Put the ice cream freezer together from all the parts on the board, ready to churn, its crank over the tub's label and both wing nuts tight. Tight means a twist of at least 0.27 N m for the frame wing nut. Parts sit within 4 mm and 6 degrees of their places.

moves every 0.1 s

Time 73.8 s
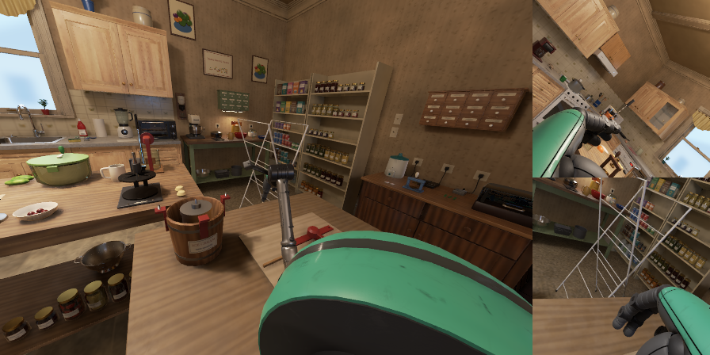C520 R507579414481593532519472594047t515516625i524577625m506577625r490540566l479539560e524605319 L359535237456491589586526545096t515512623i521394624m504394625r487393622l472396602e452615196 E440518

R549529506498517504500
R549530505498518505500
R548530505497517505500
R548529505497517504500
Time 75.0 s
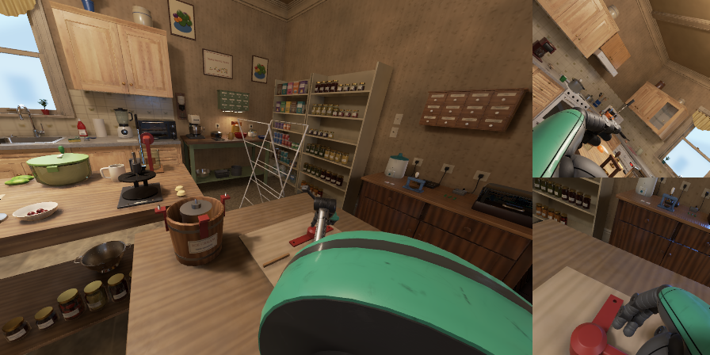C520 R568614419485592535581491558047t515516625i524577625m506577625r490540566l479539560e529608314 L359535237456491589586526545096t515512623i521394624m504394625r487393622l472396602e452615196 E440518

R528531504499507501500
R519528503499504500500
R511523501500502500500
R505514501
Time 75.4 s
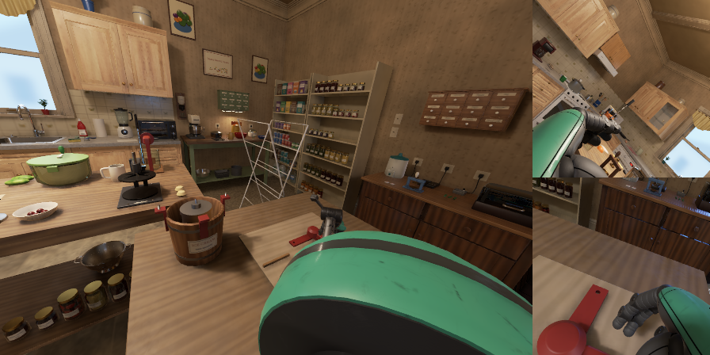C520 R577624420486592535585493553047t515516625i524577625m506577625r490540566l479539560e532608314 L359535237456491589586526545096t515512623i521394624m504394625r487393622l472396602e452615196 E440518

hold
hold
hold
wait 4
R499510502
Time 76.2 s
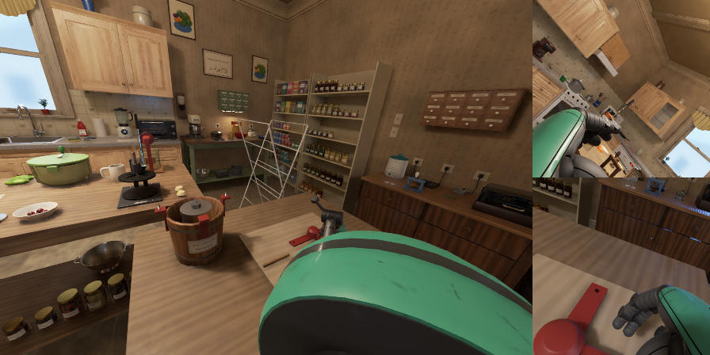C520 R578626420486592536585493553047t515516625i524577625m506577625r490540566l479539560e532608314 L359535237456491589586526545096t515512623i521394624m504394625r487393622l472396602e452615196 E440518

R499519503
R499524503499500500500
R500524503
R500521502
